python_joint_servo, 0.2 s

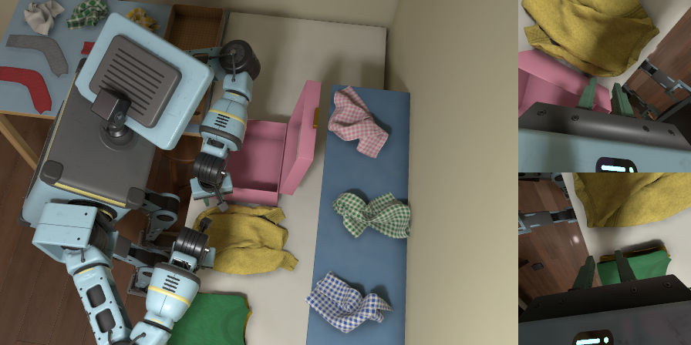R joints 125 62 -89 140 101 -90 -11, 328 -227 919, -9 5 -100, 100 0 -9, 37. L joints 137 8 -99 114 104 -77 33, 349 -33 925, -2 -2 -100, -94 -34 2, 30. Torso joints 367. Base. Camera 578 -639 2399, -7 43 -90, 99 13 -1
right.servo_j([2.178, 1.079, -1.551, 2.440, 1.765, -1.575, -0.200])
right.gripper.move(0.037)
left.servo_j([2.391, 0.146, -1.724, 1.987, 1.817, -1.335, 0.570])
left.gripper.move(0.030)
torso.move(0.367)
base.move(0.000, 0.000, 0.000)

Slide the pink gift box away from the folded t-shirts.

right.servo_j([2.205, 1.107, -1.531, 2.401, 1.766, -1.616, -0.263])
left.servo_j([2.419, 0.161, -1.739, 1.980, 1.812, -1.354, 0.677])
